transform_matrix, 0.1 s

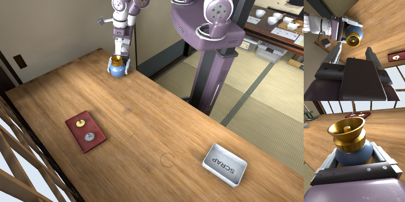R 483 10 29, 34 90 -28, 93 -36 -1, 94. L 459 13 182, 14 -6 -99, 19 98 -3, 77. Camera 489 857 694, -17 -64 -75, -97 22 2
right matrix: 0.113 0.932 0.344 0.483 0.257 -0.362 0.896 0.010 0.960 -0.013 -0.280 0.029; gripper: 0.094
left matrix: -0.970 0.195 0.144 0.459 0.187 0.980 -0.062 0.013 -0.154 -0.033 -0.988 0.182; gripper: 0.077

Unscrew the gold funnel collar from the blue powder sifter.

right matrix: 0.106 0.932 0.346 0.483 0.258 -0.362 0.896 0.011 0.960 -0.006 -0.278 0.029; gripper: 0.054
left matrix: -0.970 0.194 0.144 0.459 0.187 0.980 -0.062 0.013 -0.154 -0.033 -0.988 0.182
